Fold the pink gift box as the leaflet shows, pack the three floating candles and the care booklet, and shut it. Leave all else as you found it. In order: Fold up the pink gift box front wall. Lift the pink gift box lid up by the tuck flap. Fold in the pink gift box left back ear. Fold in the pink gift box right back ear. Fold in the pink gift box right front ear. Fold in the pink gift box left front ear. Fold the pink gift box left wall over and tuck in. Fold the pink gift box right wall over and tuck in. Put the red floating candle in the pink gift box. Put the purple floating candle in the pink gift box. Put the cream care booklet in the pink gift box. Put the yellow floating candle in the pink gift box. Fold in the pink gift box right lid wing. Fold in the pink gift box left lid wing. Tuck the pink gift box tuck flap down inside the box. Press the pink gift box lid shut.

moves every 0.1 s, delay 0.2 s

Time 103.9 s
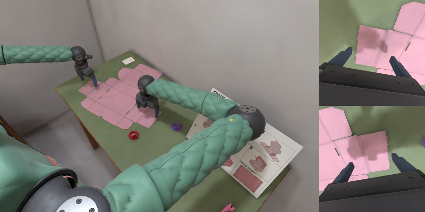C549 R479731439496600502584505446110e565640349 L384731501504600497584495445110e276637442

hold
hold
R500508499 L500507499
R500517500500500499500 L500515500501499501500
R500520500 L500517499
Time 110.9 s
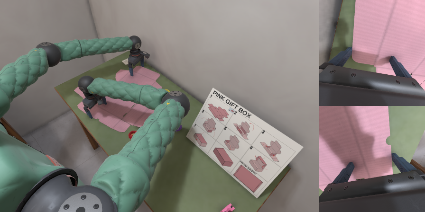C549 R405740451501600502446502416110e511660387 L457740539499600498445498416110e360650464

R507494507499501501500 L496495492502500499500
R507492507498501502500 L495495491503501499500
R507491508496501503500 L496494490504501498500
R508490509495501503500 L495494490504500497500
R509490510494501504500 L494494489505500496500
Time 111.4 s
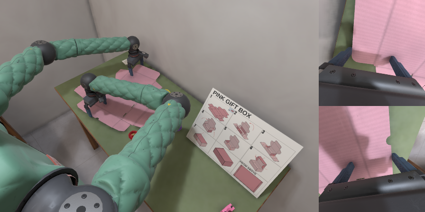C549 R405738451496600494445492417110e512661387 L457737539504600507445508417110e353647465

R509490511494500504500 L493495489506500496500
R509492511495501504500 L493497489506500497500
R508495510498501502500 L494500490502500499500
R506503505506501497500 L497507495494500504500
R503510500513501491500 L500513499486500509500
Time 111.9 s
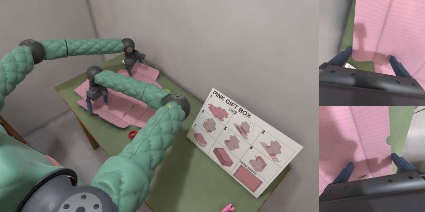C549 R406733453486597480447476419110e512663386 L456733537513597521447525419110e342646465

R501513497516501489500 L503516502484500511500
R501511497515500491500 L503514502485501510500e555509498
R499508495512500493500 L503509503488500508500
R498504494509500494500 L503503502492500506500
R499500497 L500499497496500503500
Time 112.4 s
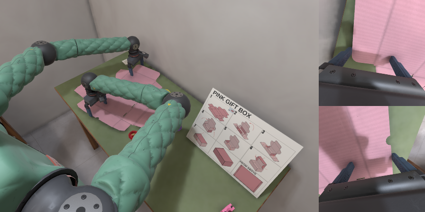C549 R406739451499600499445499417110e512660387 L458739540500600500445500416110e360648465

R503495503 L496495492
R505488506 L494489491
R505480507501500500500 L496482491
R509475511 L494478488
R511475514 L492479485
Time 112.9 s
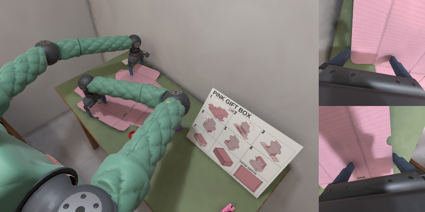C549 R406736452502600503445503416110e512657388 L457736538498600498445497416110e359647465

R514478518 L490481483
R515481521 L490485482e492495501
R518488525 L490491483
R519495526 L491496484499500501460
R518499524 L493501486500500500500
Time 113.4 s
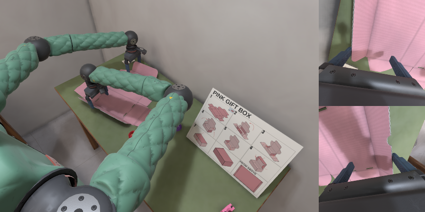C549 R411725460501600503445503416110e514651389 L452727532498600498445498416110e349642466

R515499520 L495502490502500499460
R513500518 L498502496502500499460
R512502516 L502501502501500499460
R511505515 L506500507500500500460
R511508515 L507499509500500501462
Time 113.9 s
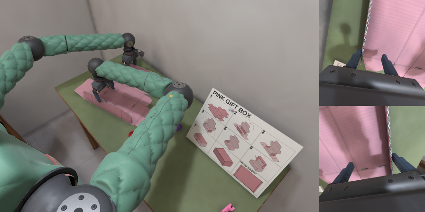C549 R418726470502600503445503416110e514650389 L451728529500600501445501416038e344642466

R510509513 L509498510
R508509510 L507500509
R507508508 L505500506
R505506506 L503500503
hold
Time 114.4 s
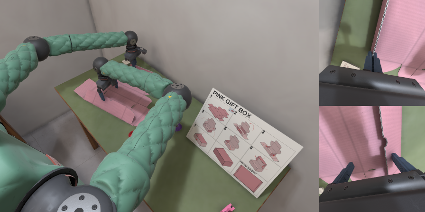C549 R421730475501600502445502416110e512652390 L455727535500600502445502416002e350643466

R503505502
L500500499
hold
hold
hold
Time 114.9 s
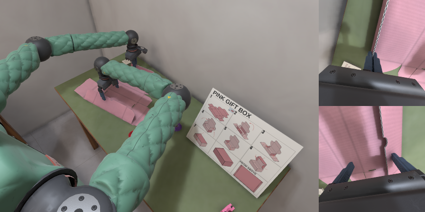C549 R422730476501600502445502416110e512652390 L455727536500600501445500416002e352643466

hold
hold
hold
hold
hold
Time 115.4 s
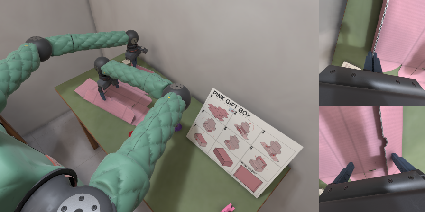C549 R422731476501600502445502416110e512652390 L455727536500600501445500416002e352643466

hold
hold
hold
hold
hold
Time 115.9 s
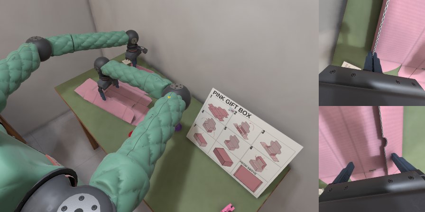C549 R422731476501600502445502416110e512652390 L455727536500600501445500416002e352643466

hold
hold
hold
R501500498
R496488487 L501499499
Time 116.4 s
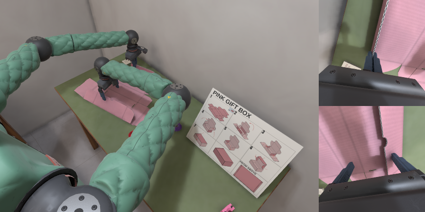C549 R422731476501600502445502416110e512652390 L455727536500600501445500416002e352643466

R493474475
R500463465
R511462464501497499500 L500498498
R518471468500487498500
R519483474500477498500
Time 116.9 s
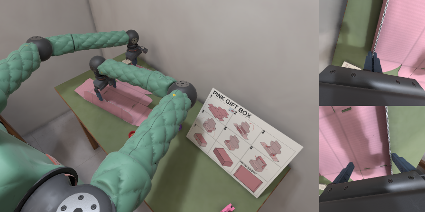C549 R422719465502600504446505416110e521646387 L455727536499600500445500416002e352643466

R517492479500470497500
R514496483500468497500
R512497485500468497500
R512499485500469497500
R513501485501468496500
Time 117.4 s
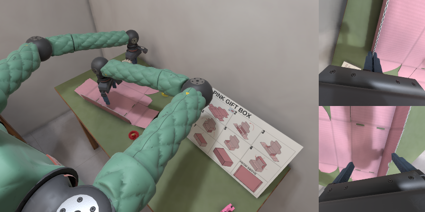C549 R430715454505600507499507400110e531638382 L455727536499600500445500416002e352643466

R513503486501468495500
R512506488501468495500
R512509490500468494500
R512512491500468494500
R511514491501469494500
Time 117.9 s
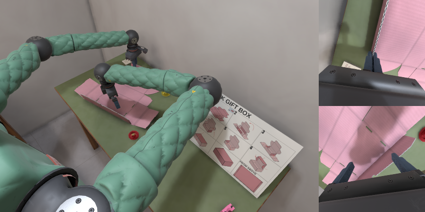C549 R436717449508599511548506413110e537633379 L455727536499600500445500416002e352643466

R511520492501471494500
R510527493501474494500
R507535495501483496500
R503536497
R501528498500499500500
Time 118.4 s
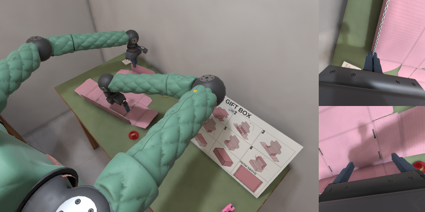C549 R441730446511598517583500444110e538633378 L455727536499600500445500416002e352643466

R500516499
hold
R499501498
hold
hold
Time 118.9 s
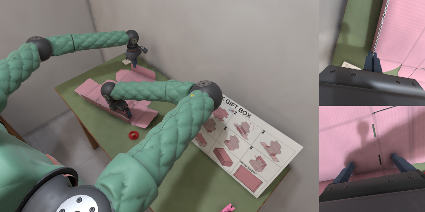C549 R441739446511598517583500445110e537639378 L455727536499600500445500416002e352643466

hold
R500501499
R500505499 L500496499
R500507499 L500484497501500499500
R501508499 L498469495502500498500e498488503
L495452490503500498500
L492442485503501498500
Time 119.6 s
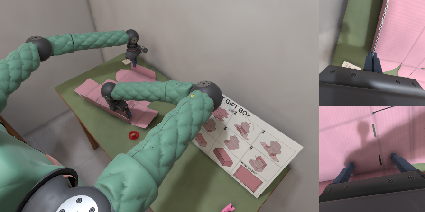C549 R441739446511598517583500445110e537639378 L455724535500600501445501416002e349640466

L487439478503501498500
L484439472503500497500e466476498
L480443467503500497500
L477448462503501497500
L474453457503501497500
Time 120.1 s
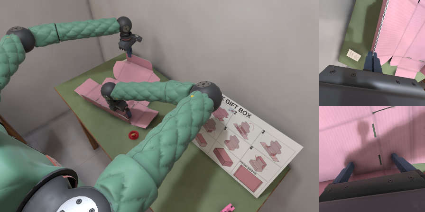C549 R441739446511598517583500445110e537639378 L449696526504600509446510417002e330626466

L471459453503500497500
L470468450503500497500e458489487
L468474448503501497500
L467481445502501498500
L465488444502501498500
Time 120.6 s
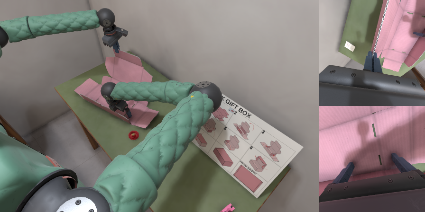C549 R441739446511598517583500445110e537640378 L434676504509598516446519418002e305619459

L465497444502501498500e459500479
L466503445502500498500
R501508498 L470508450502500498500
L477510462501501498500
L494503489497501501500
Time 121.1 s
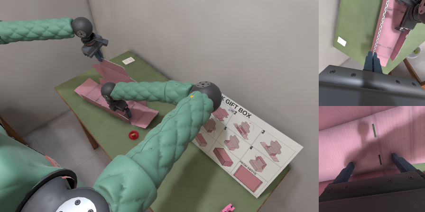C549 R441739446511598517583500445110e537639378 L415674474514596523448527419002e282620448

L511494516493501504500
L525490537490501506500e540495525
L531491547489500507500e551494529
L533496550488500507500
L532501550489500507500
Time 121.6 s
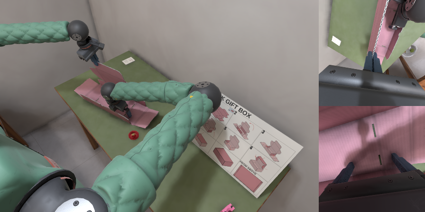C549 R441739446511598517583500445110e537640378 L419673480509599515446517418002e292618454

L531507549489500507500
Re498508500 L531513549489500508500e567505523
L531519547489500508500e572506521
L530523545489500508500e572508517
L525523537491501507500
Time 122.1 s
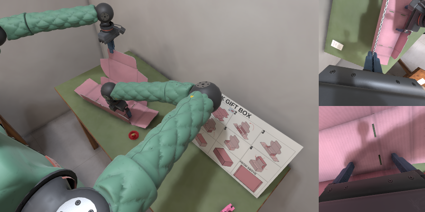C549 R441739446511598517583500445110e537639378 L435675505497600494445493416002e322619464

L519520527493501506528
L510512514
hold
L499499499501500501500
L498498500
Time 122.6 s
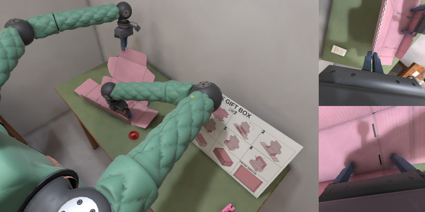C549 R441739446511598517583500445110e537640378 L445684520488597481446478419030e340622468

L487499508501500500500
L473501517502499499500
L458503523502494498500e479504497
L454506522502487496495e472506495
L455510517502478495500e469509494
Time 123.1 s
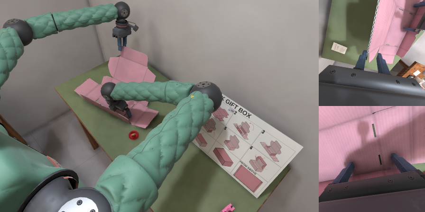C549 R441739446511598517583500445110e537639378 L437684525489598483447479418030e333623467

L461514510502471495491
L465516506501467494500
L469517503499468493494
L471520500497467493500
L475521496494468493495e473516488
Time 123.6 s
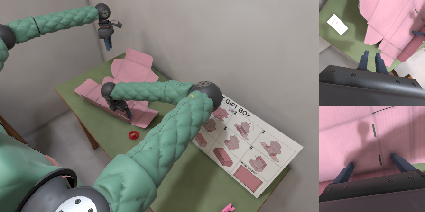C549 R441739446511598517583500445110e537639378 L417691532506599484486485402015e312627461

L480523492492469492500e475514488
L483524489491470491497e476514488
L485526487490470490500
L486527486488470490495
L489532484487471490500
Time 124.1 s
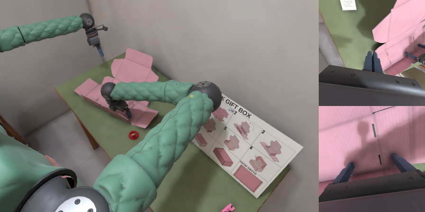C549 R441739446511598517583500445110e537639378 L405704530529594481537471412003e295634454

L493537482486473490500
L497538481486478491500
L501532483488484492500e498518495
L501519489493491496500
L501506495
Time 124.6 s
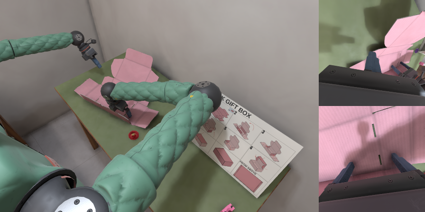C549 R441739446511598517583500445110e537639378 L401721522552582479564445446000e284643447

hold
hold
L503513499500499499500
L506527498501498499500
L513530493
